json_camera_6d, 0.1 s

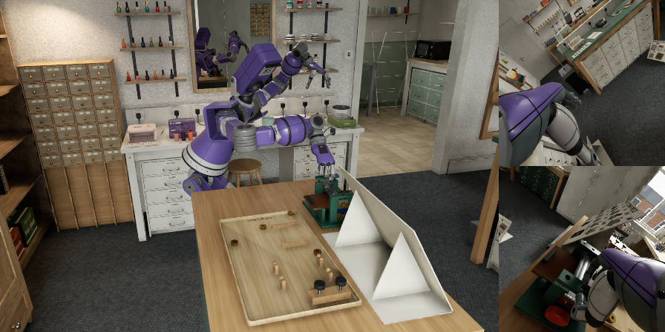R 301 52 1458, 4 93 37, 21 36 -91, 9, tips 19 30 107, 19 63 108, 7 45 63, -10 44 55. L 381 -442 2068, 2 93 37, -100 4 -3, 96, tips 15 12 123, 21 -106 124, 4 -106 125, -13 -107 122. Base. Camera 1580, -2 -93 -37
{"right": {"position": [0.301, 0.052, 1.458], "rotation": [0.977, -0.112, 0.182, 0.211, 0.355, -0.911], "gripper": 0.009, "thumb": [0.019, 0.030, 0.107], "index": [0.019, 0.063, 0.108], "middle": [0.007, 0.045, 0.063], "ring": [-0.010, 0.044, 0.055]}, "left": {"position": [0.381, -0.442, 2.068], "rotation": [0.040, 0.374, -0.927, -0.999, 0.035, -0.029], "gripper": 0.096, "thumb": [0.015, 0.012, 0.123], "index": [0.021, -0.106, 0.124], "middle": [0.004, -0.106, 0.125], "ring": [-0.013, -0.107, 0.122]}, "base": [0.000, 0.000, 0.000]}

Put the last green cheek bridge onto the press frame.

{"right": {"position": [0.301, 0.056, 1.460], "rotation": [0.977, -0.112, 0.182, 0.210, 0.355, -0.911], "gripper": 0.000, "thumb": [0.018, 0.037, 0.103], "index": [0.020, 0.054, 0.104], "middle": [0.007, 0.045, 0.063], "ring": [-0.010, 0.044, 0.055]}, "left": {"position": [0.381, -0.442, 2.069], "rotation": [0.040, 0.374, -0.927, -0.999, 0.035, -0.029], "gripper": 0.096, "thumb": [0.015, 0.012, 0.123], "index": [0.021, -0.106, 0.124], "middle": [0.004, -0.106, 0.125], "ring": [-0.013, -0.107, 0.122]}, "base": [0.000, 0.000, 0.000]}
